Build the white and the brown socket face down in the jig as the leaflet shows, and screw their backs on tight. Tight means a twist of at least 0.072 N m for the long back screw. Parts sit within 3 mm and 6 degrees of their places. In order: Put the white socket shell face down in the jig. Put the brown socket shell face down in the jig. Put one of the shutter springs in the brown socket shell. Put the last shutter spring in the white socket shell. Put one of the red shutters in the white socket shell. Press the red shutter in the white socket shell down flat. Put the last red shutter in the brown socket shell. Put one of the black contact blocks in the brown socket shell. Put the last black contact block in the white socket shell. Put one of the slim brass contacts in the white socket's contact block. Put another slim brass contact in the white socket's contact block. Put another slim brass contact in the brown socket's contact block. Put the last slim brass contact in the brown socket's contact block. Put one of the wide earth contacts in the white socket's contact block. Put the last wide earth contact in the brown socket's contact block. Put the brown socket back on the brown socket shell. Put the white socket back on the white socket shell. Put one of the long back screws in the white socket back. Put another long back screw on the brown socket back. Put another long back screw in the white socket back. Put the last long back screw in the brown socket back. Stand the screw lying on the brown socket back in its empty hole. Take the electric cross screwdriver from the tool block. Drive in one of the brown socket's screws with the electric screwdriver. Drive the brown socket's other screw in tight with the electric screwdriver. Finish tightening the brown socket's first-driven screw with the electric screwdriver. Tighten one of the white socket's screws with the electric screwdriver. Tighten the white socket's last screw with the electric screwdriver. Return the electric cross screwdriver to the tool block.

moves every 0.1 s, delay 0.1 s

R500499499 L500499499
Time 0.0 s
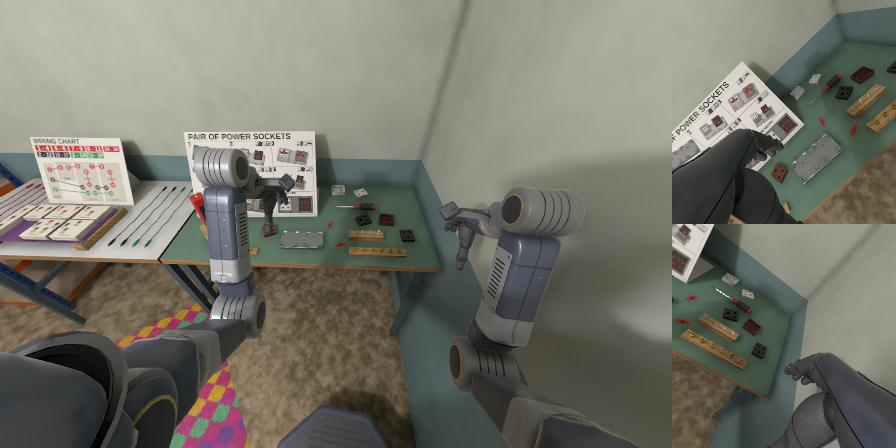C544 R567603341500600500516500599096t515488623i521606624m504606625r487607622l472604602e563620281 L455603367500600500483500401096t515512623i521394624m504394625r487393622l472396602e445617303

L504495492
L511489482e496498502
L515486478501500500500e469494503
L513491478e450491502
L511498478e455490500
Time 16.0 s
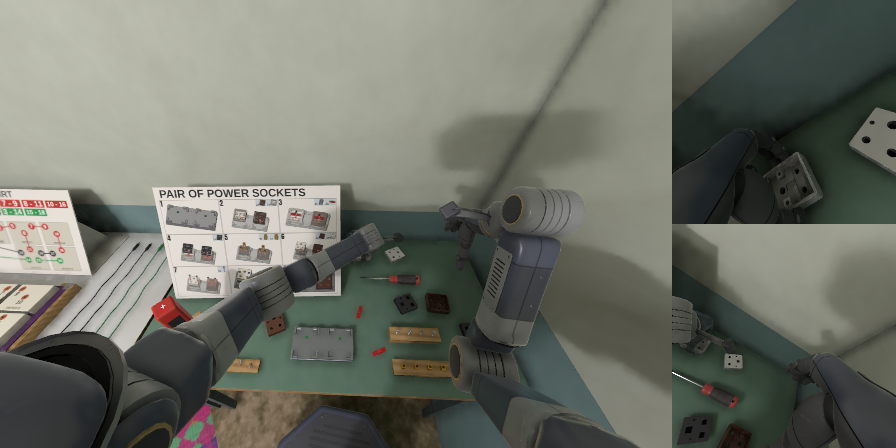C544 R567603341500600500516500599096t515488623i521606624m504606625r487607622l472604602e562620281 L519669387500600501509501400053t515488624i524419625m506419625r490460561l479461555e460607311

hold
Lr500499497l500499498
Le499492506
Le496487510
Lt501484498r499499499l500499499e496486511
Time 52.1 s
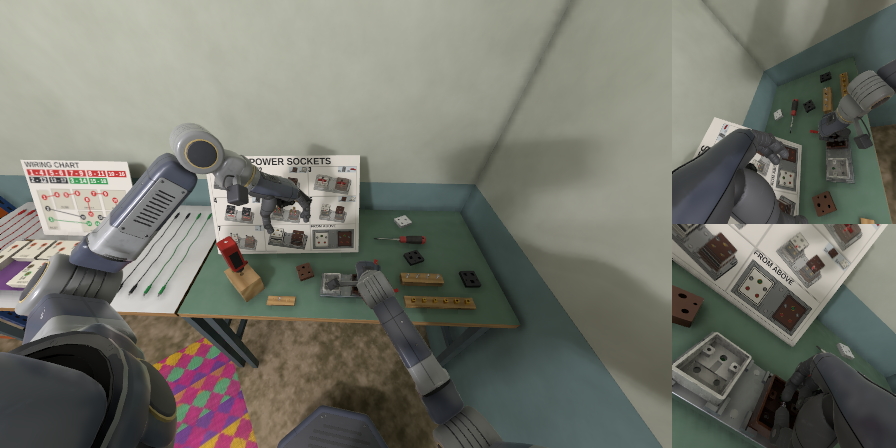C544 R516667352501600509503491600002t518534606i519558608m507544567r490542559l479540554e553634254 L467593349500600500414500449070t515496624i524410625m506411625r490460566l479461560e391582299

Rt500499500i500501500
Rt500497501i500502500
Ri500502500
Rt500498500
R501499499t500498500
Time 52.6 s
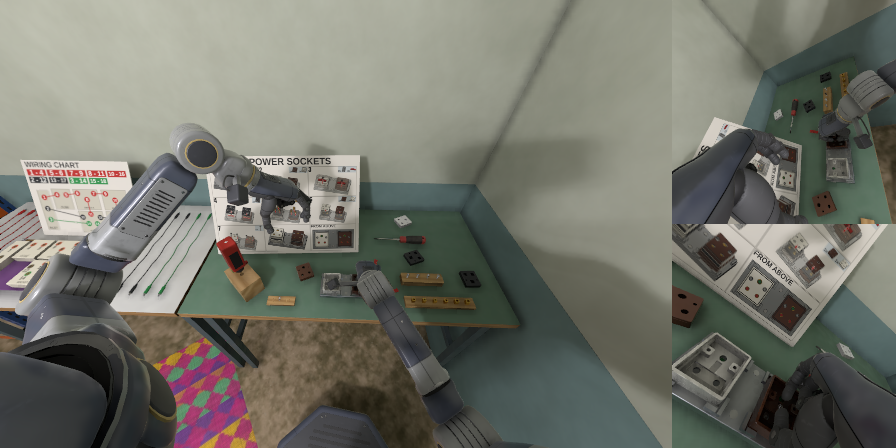C544 R516667352501600509503491600004t518533606i518559609m507544567r490542559l479540554e553634254 L467593349500600500414500449070t515496624i524410625m506411625r490460566l479461560e391582299

R501494499
R501486499t500498501
R500478499t500501500i500502499m500500503r500500502l500500502
R500476499m500500505l500499504
R501484499m500500506
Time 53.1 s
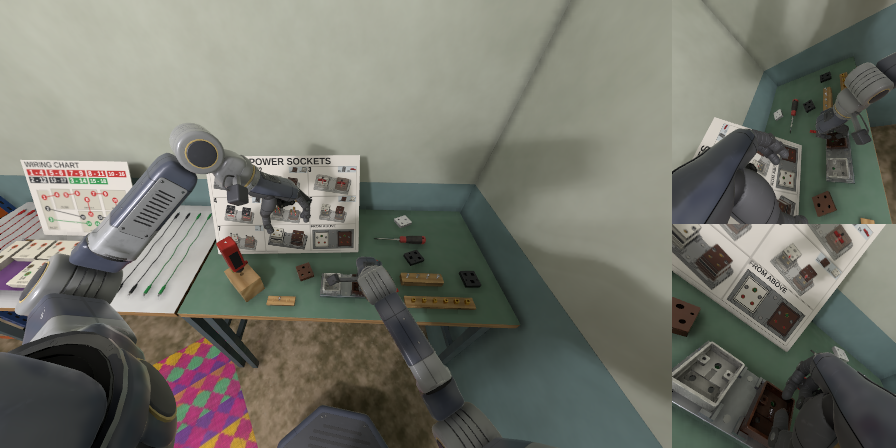C544 R516660352501600509503491600005t518532606i518561608m507543568r490541560l479540555e553634255 L467593349500600500414500449070t515496624i524410625m506411625r490460566l479461560e390582299

R501494499r500500502
Rl500500502
Rm500500501r500500502
R499499499r500500502
R488497497r500500502l501500501
R475495495499500500500
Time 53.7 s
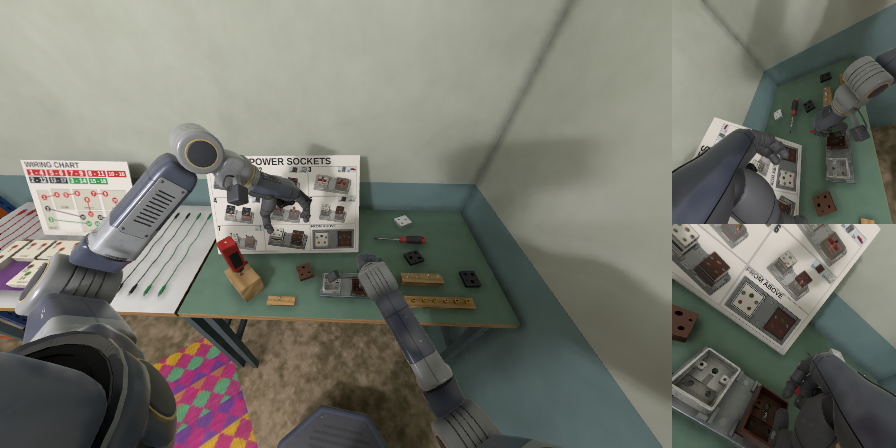C544 R516658352501600509503491600005t518532606i518562608m507543574r490541564l478539559e553633256 L467593349500600500414500449070t515496624i524410625m506411625r490460566l479461560e390582299

R464494493498500500500r500499501
R456492491498500500500r500499501
R453492490498500500500
R453493491498500500500
R453494491498501501500
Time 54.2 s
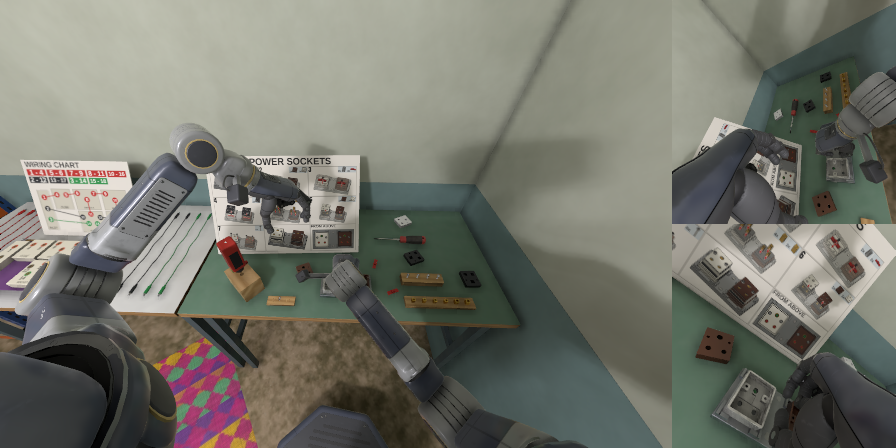C544 R496655349501600506504494600005t518532606i518562608m507543574r490541565l479539560e547630265 L467593349500600500414500449070t515496624i524410625m506411625r490460566l479461560e391582299

R452495491498501501500
R452496490e475484521
R453497490499500500500
R454498491498500501500
R454501491498500501500
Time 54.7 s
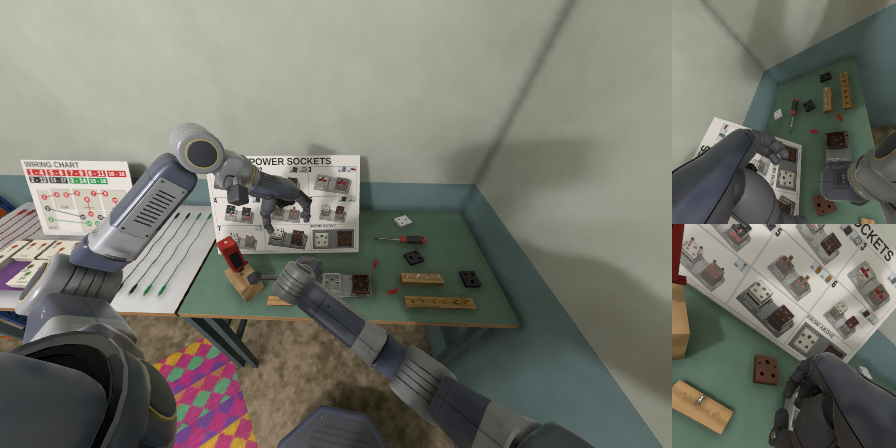C544 R470653344501600503505497600005t518532606i518562608m507543574r490540566l479539560e534622276 L467593349500600500414500449070t515496624i524410625m506411625r490460566l479461560e391582299

R461509492499500501500
R470517493499500501500
R483522496
R494522498
R500515499
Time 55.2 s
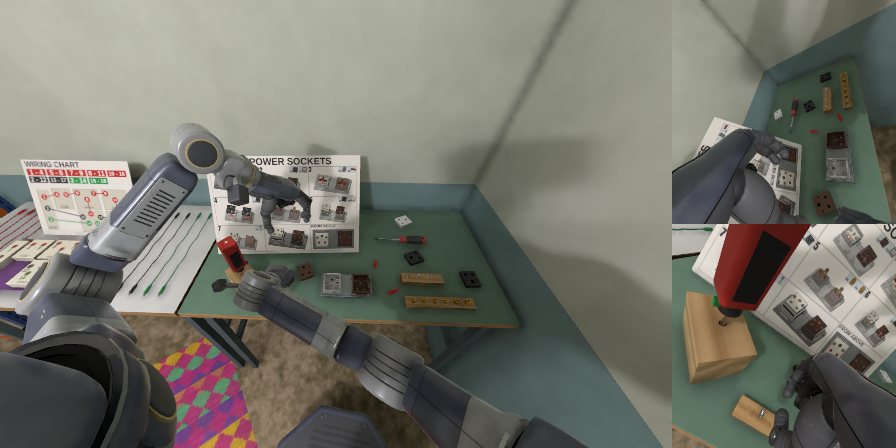C544 R451659341500600500505500600005t518532606i518562608m507543574r490540566l479539560e521615278 L467593349500600500414500449070t515496624i524410625m506411625r490460566l479461560e391581299

hold
R502500499500500500500
hold
R501499499
hold
R501503499500501500500
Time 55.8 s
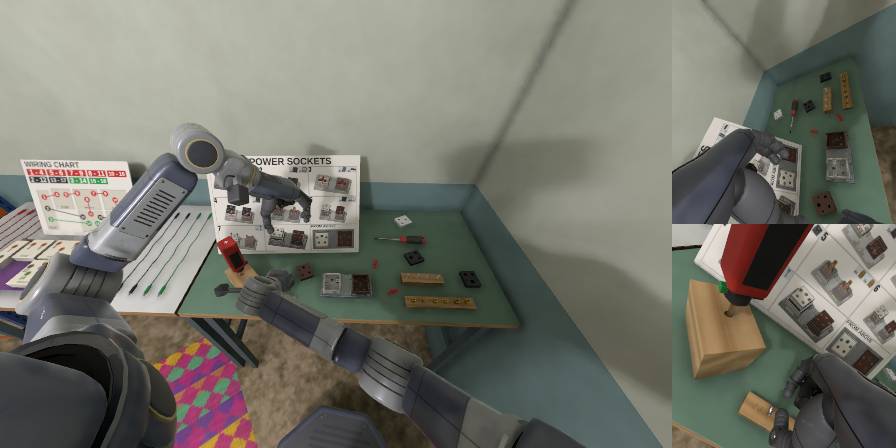C544 R450663341500600500505500600005t518532606i518562608m507543574r490540566l479539560e520616278 L467593349500600500414500449070t515496624i524410625m506411625r490460566l479461560e391581299

R500511499500503500500
R500516500500503500500
R500516500
R501512499
hold
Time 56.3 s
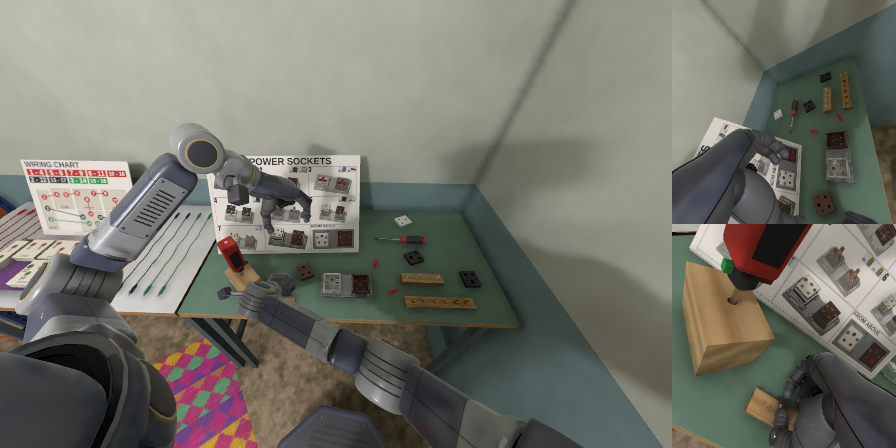C544 R450670341500600500508500600005t518532606i518562608m507543574r490540566l479539560e519615277 L467593349500600500414500449070t515496624i524410625m506411625r490460566l479461560e391581299

R501501499
hold
hold
Rt500505500i500495500
hold
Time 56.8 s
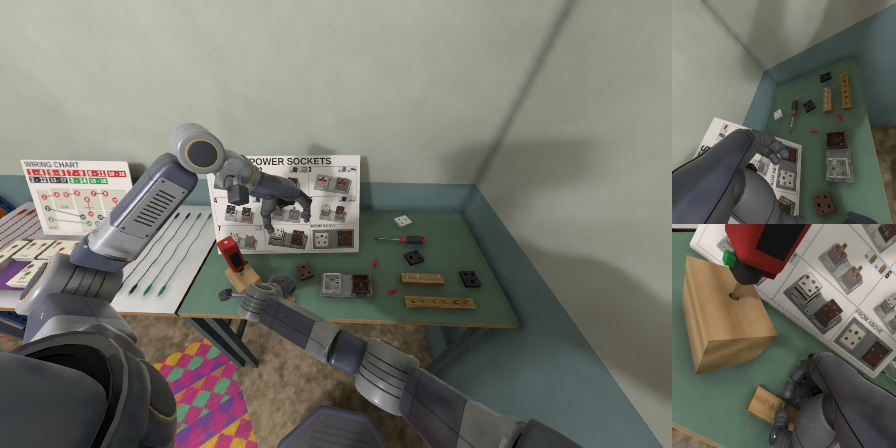C544 R450671341500600500508500600005t518533606i518562608m507543574r490540566l479539560e519615277 L467593349500600500414500449070t515496624i524410625m506411625r490460566l479461560e391581299

Ri500495500
Rt500499499i500499499
Rt500501498i501497498m500500498r500500498l500500498
Rm500500497r500500497
Rt500503499m500500497r500500497l500500497
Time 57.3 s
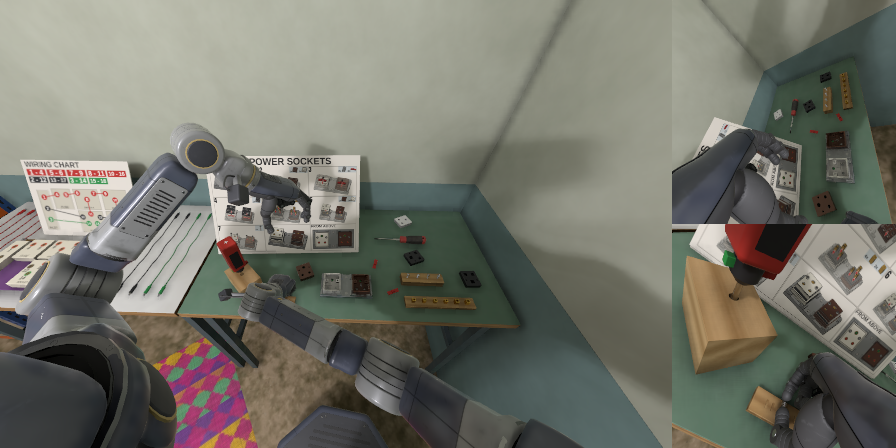C544 R450671341500600500508500600001t518534606i519558608m507543573r490540564l479539559e519615277 L467593349500600500414500449070t515496624i524410625m506411625r490460566l479461560e391581299

Ri500497499m500500497r500500497
Rm500500497r500500497l501501498
Rm500500497r500501498l501501498
Rr500501498l500501498
R501496498
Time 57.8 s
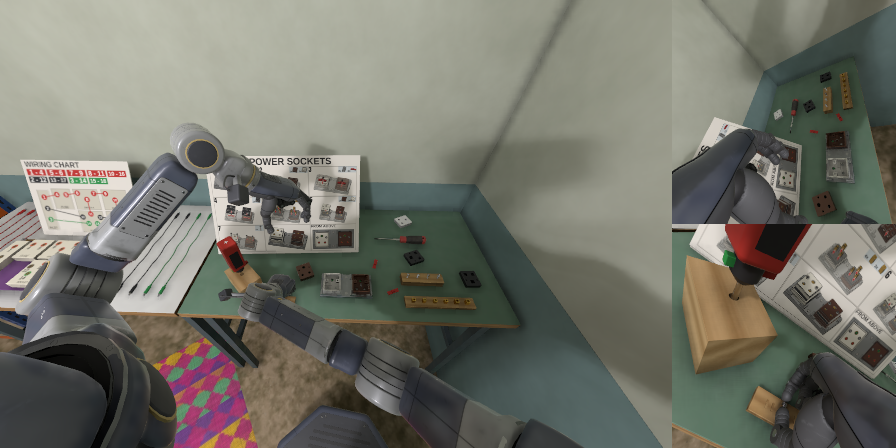C544 R450671341500600500508500600001t518534606i518558608m507543568r490541560l479540555e519615277 L467593349500600500414500449070t515496624i524410625m506411625r490460566l479461560e391581299

R501491498
R503485500
R508478501
R518476504501500500500
R533479508502499500500
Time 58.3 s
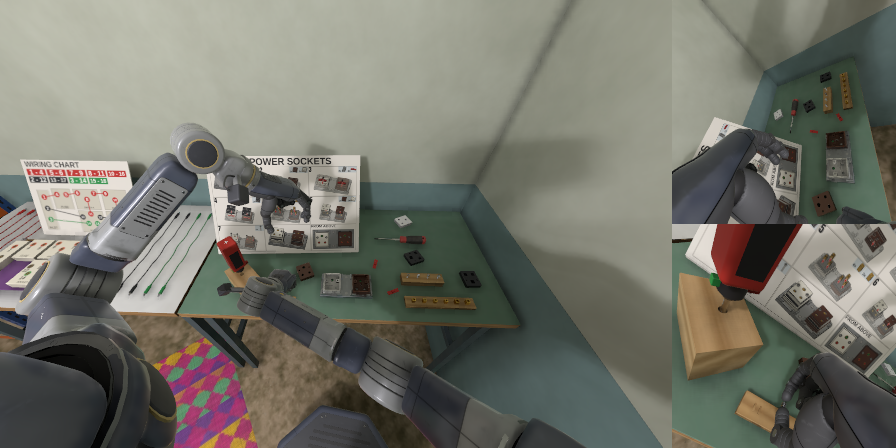C544 R452665341500600500508500600001t518534606i518558608m507543567r490541559l478540554e520616278 L467593349500600500414500449070t515496624i524410625m506411625r490460566l479461560e391581299

R543483511503498500500
R547487511503498500500
R548491512503498499500
R548494512503498499500
R546498511503499500500e528511489
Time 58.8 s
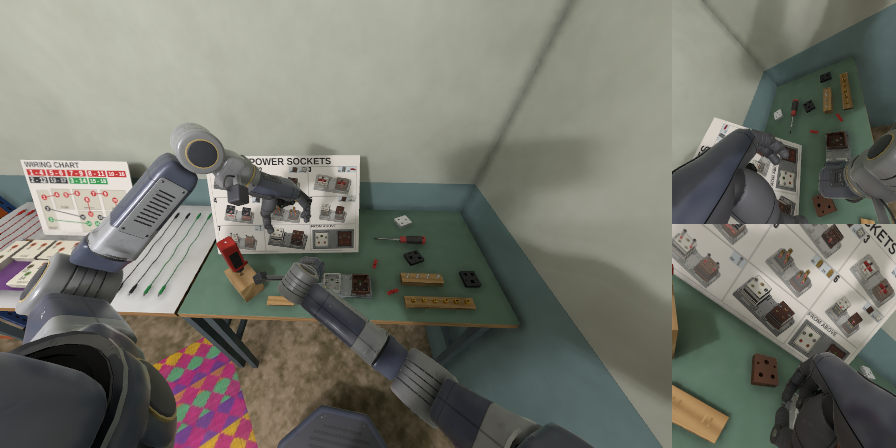C544 R476656348500600505505495600001t518534606i518558608m507543567r490541559l478540554e536624274 L467593349500600500414500449070t515496624i524410625m506411625r490460566l479461560e391582299

R543503510503499500500
R532510508
R517519504501499500500
R506518501
R502509499
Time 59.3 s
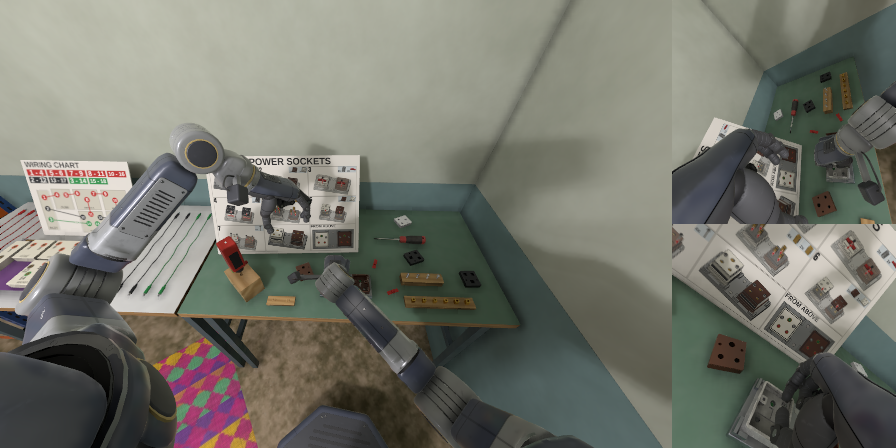C544 R492662353500600508503492600001t517534606i518558608m507543567r490541559l478540554e547629268 L467593349500600500414500449070t515496624i524410625m506411625r490460566l479461560e390582299

hold
hold
hold
R500503500
R500507500
R500508500500501499500
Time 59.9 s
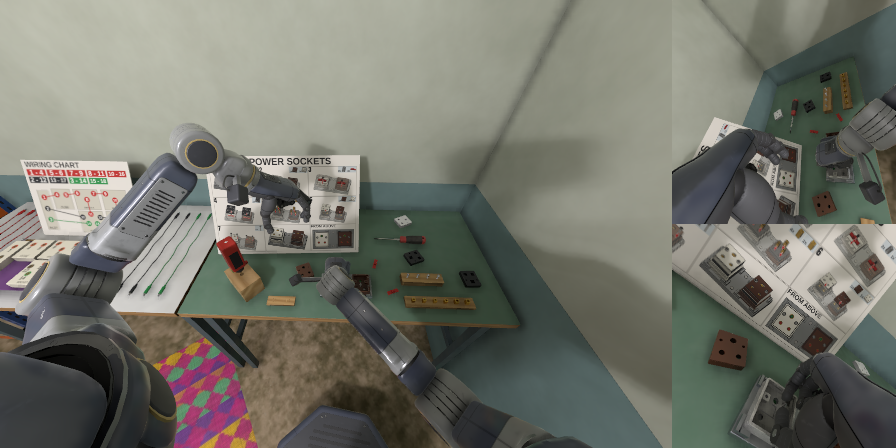C544 R492664353500600509503491600001t517534606i518558608m507543567r490541559l478540554e547630267 L467593349500600500414500449070t515496624i524410625m506411625r490460566l479461560e391582299

R501508499
R501505499
hold
hold
Rm500501499
Rt500501500i500499500m500500499
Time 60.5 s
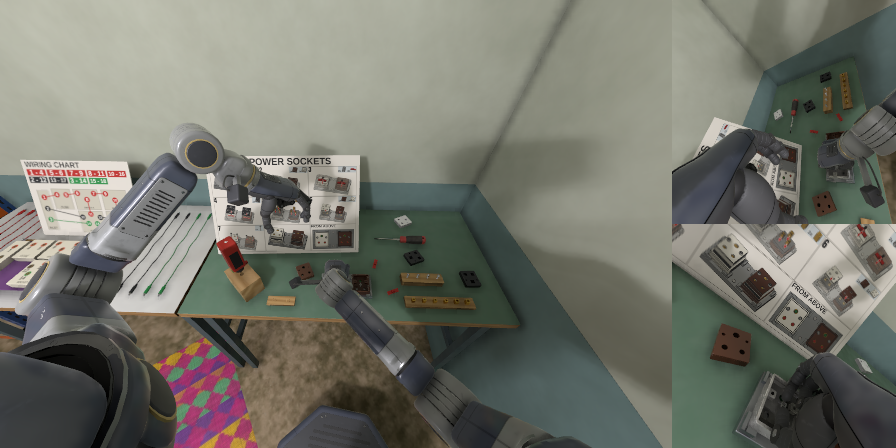C544 R492667353501600509503491600001t517534606i518558608m507543567r490541559l478540554e547630267 L467593349500600500414500449070t515496624i524410625m506411625r490460566l479461560e391582299

Rt500499500i500501500m500499500
Rt500497501i500502500m500499501
Rt500498500
Rt500498500
R500499499
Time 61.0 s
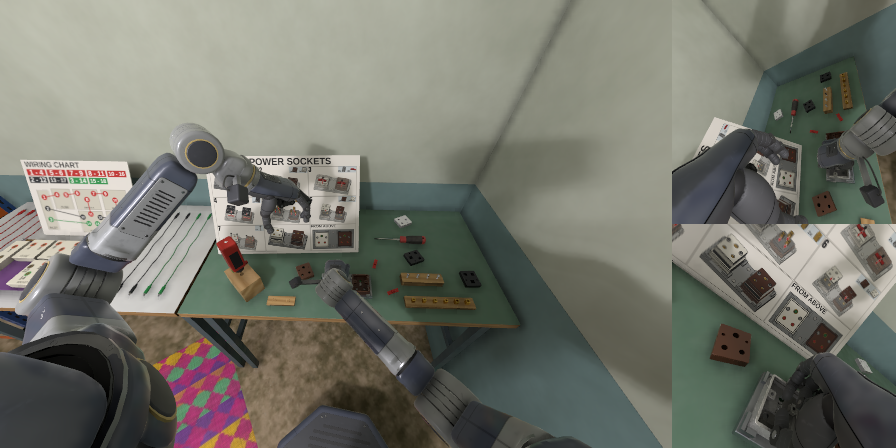C544 R492667353501600509503491600003t517533607i518559608m507543567r490541559l478540554e547630267 L467593349500600500414500449070t515496624i524410625m506411625r490460566l479461560e391582299

R500493499
R501485499
R501478499t500501500i500501500m500500503r500500502l500500502
R501476499m500500505r500499505
R501484499m500501505l500500503
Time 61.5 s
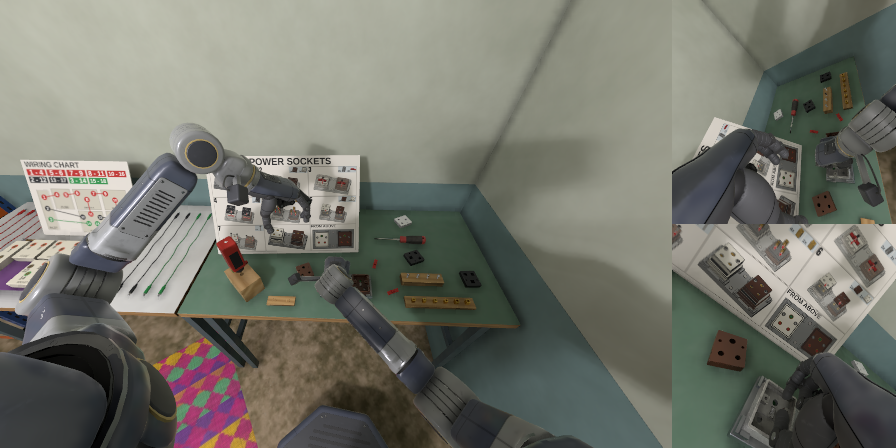C544 R492662353501600509503491600004t517532606i518560608m507543568r490541560l478540555e547629268 L467593349500600500414500449070t515496624i524410625m506411625r490460566l479461560e391582299

Rr500499504
Rm499500502l500500502
hold
R502499500m500500501l501499502
R511498505500502501500
R522496511499504501500r500500501
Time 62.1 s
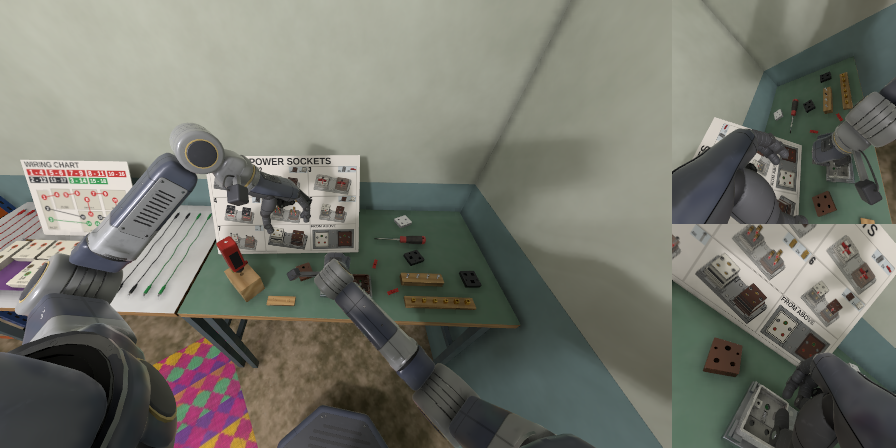C544 R492658353501600509503491600004t517533606i518561608m506543574r490540565l478540559e546629269 L467593349500600500414500449070t515496624i524410625m506411625r490460566l479461560e391582299

R533496516498507500500
R540496520497509500500
R542496522497509501500
R543497522498509501500
R543499522498508500500
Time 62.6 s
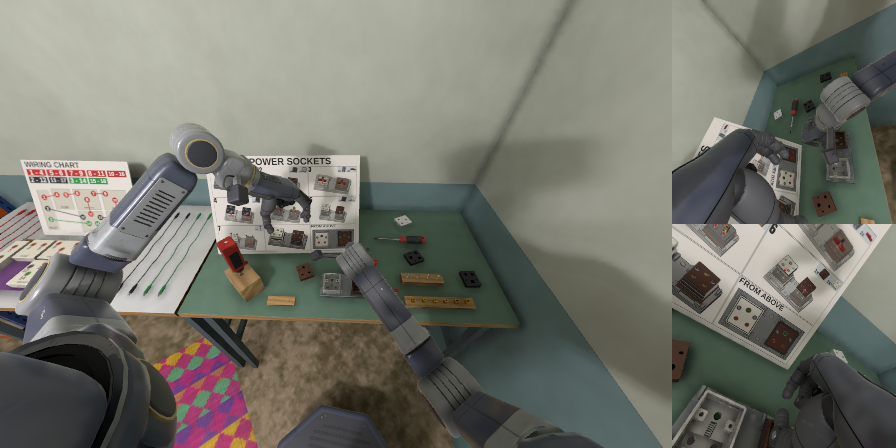C544 R510656363500600504516496599004t517533606i518561608m506543574r490540566l479539560e549627272 L467593349500600500414500449070t515496624i524410625m506411625r490460566l479461560e391582299

R542502521498508500500
R537507519498508501500
R531513516499507501500
R519519509
R508521502500501500500
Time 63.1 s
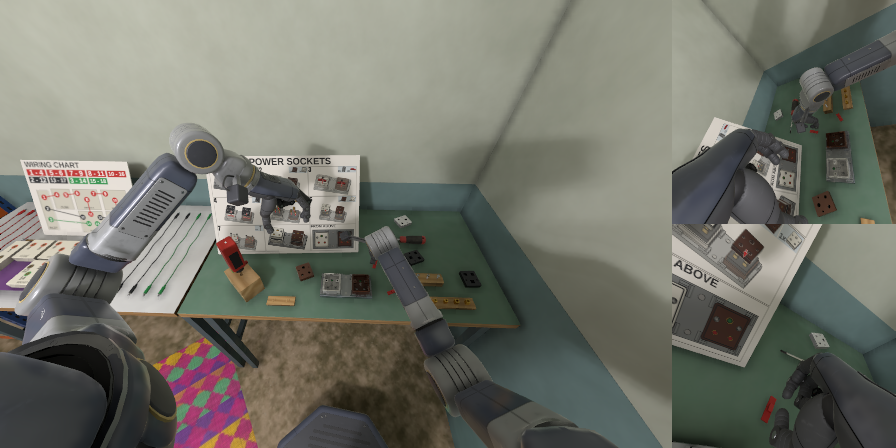C544 R530659374500600500531500595004t517533606i518561608m506543574r490540566l479539560e552624277 L467593349500600500414500449070t515496624i524410625m506411625r490460566l479461560e390582299

R502514499
hold
hold
hold
R500506501
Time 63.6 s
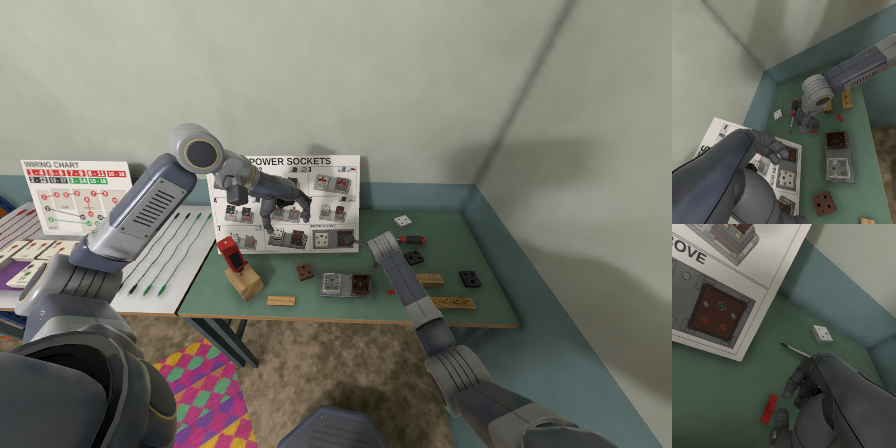C544 R532665375500600500532500595004t517533606i518561608m506543574r490540566l479539560e553624277 L467593349500600500414500449070t515496624i524410625m506411625r490460566l479461560e390582299

R499513503
R499516502
R500514500501499499500
R501509499
R500503499500500500500
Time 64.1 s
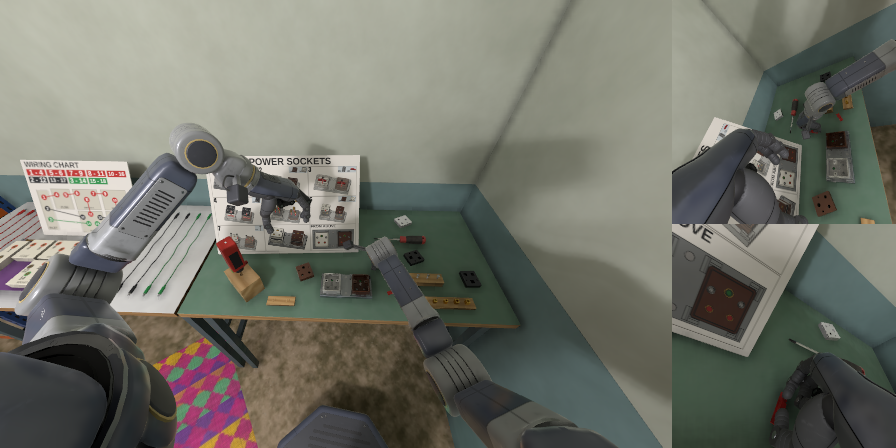C544 R532672376501600500531500595004t517533606i518561608m506543574r490540566l479539560e552624277 L467593349500600500414500449070t515496624i524410625m506411625r490460566l479461560e390582298

hold
hold
R502499498
Rt500504500i500495500
R501499499500500501500t500505500
Ri500494500
